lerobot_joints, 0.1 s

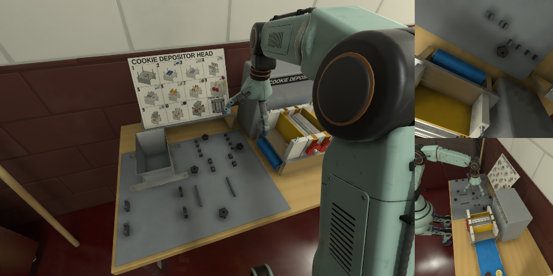R joints 13 15 79 2 75 -14, 493 -108 1047, 0 -1 -100, 100 1 0, 142, tips 0 -95 139, 82 47 139, -82 48 139. Torso joints 184. Base. Camera 56 187 1437, 68 -21 -70, -29 -96 0
{"j1.pos": 12.6, "j2.pos": 15.3, "j3.pos": 79.0, "j4.pos": 1.9, "j5.pos": 75.1, "j6.pos": -13.6, "grip.pos": 100, "thumb_x.pos": 0.0, "thumb_y.pos": -94.8, "thumb_z.pos": 138.5, "index_x.pos": 81.9, "index_y.pos": 47.4, "index_z.pos": 138.6, "middle_x.pos": -82.0, "middle_y.pos": 47.5, "middle_z.pos": 138.9, "t1.pos": 184.5, "forward.pos": 0.0, "left.pos": 0.0, "turn_left.pos": 0.0}

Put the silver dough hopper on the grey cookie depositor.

{"j1.pos": 5.5, "j2.pos": 15.5, "j3.pos": 80.7, "j4.pos": 1.0, "j5.pos": 72.9, "j6.pos": -6.4, "grip.pos": 100, "thumb_x.pos": 0.0, "thumb_y.pos": -94.9, "thumb_z.pos": 138.8, "index_x.pos": 82.3, "index_y.pos": 47.4, "index_z.pos": 139.0, "middle_x.pos": -82.3, "middle_y.pos": 47.6, "middle_z.pos": 138.7, "t1.pos": 184.5, "forward.pos": 0.1, "left.pos": -0.1, "turn_left.pos": 0.0}
